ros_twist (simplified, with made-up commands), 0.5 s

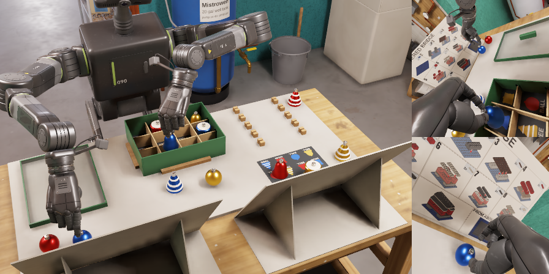R 747 -308 962, 5 -1 -100, 98 -17 5, 23, tips 15 20 124, 15 73 125, 6 43 74, -10 40 66, -21 39 60. L 531 2 998, 3 -3 -100, -71 70 -4, 0, tips 15 -36 125, 16 -58 126, 7 -45 62, -10 -42 56, -22 -41 51. Base. Camera 1575 -297 1852, -72 28 -63, 37 93 -1

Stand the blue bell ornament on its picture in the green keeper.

right_twist: {linear: {x: 0.000, y: 0.000, z: 0.000}, angular: {x: 0.00, y: 0.00, z: 0.00}}
right_gripper: {position: 0.023}
right_thumb: {thumb_x: 0.000, thumb_y: 0.000, thumb_z: 0.000}
right_index: {index_x: 0.000, index_y: 0.000, index_z: 0.000}
right_middle: {middle_x: 0.000, middle_y: 0.000, middle_z: 0.000}
right_ring: {ring_x: 0.000, ring_y: 0.000, ring_z: 0.000}
right_little: {little_x: 0.000, little_y: 0.000, little_z: 0.000}
left_twist: {linear: {x: -0.001, y: -0.001, z: -0.085}, angular: {x: -0.02, y: 0.00, z: 0.00}}
left_gripper: {position: 0.000}
left_thumb: {thumb_x: 0.000, thumb_y: 0.000, thumb_z: 0.000}
left_index: {index_x: 0.000, index_y: 0.000, index_z: 0.000}
left_middle: {middle_x: 0.000, middle_y: 0.000, middle_z: 0.000}
left_ring: {ring_x: 0.000, ring_y: 0.000, ring_z: 0.000}
left_little: {little_x: 0.000, little_y: 0.000, little_z: 0.000}
cmd_vel: {linear: {x: 0.000, y: 0.000}, angular: {z: 0.000}}
